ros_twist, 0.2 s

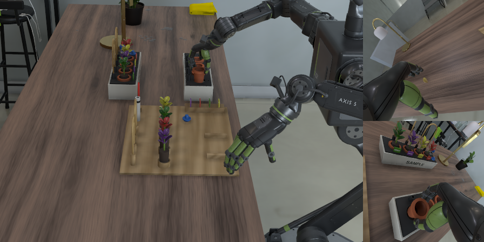R 449 -455 119, 1 0 -100, 71 -71 1, 49, tips 15 14 124, 24 78 125, 6 77 125, -10 42 56, -22 41 51. L 367 421 258, 0 0 -100, -96 -26 0, 96, tips 15 12 123, 21 -106 124, 4 -106 125, -13 -107 122, -28 -104 102. Base. Camera 576 1563 1008, -3 -87 -49, -100 1 3

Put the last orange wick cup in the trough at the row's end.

right_twist: {linear: {x: -0.003, y: -0.003, z: -0.091}, angular: {x: 0.00, y: 0.00, z: 0.00}}
right_gripper: {position: 0.034}
right_thumb: {thumb_x: 0.000, thumb_y: 0.000, thumb_z: 0.000}
right_index: {index_x: 0.000, index_y: 0.000, index_z: 0.000}
right_middle: {middle_x: 0.000, middle_y: 0.000, middle_z: 0.000}
right_ring: {ring_x: 0.000, ring_y: 0.000, ring_z: 0.000}
right_little: {little_x: 0.000, little_y: 0.000, little_z: 0.000}
left_twist: {linear: {x: 0.000, y: 0.000, z: 0.000}, angular: {x: 0.00, y: 0.00, z: 0.00}}
left_gripper: {position: 0.096}
left_thumb: {thumb_x: 0.000, thumb_y: 0.000, thumb_z: 0.000}
left_index: {index_x: 0.000, index_y: 0.000, index_z: 0.000}
left_middle: {middle_x: 0.000, middle_y: 0.000, middle_z: 0.000}
left_ring: {ring_x: 0.000, ring_y: 0.000, ring_z: 0.000}
left_little: {little_x: 0.000, little_y: 0.000, little_z: 0.000}
cmd_vel: {linear: {x: 0.000, y: 0.000}, angular: {z: 0.00}}
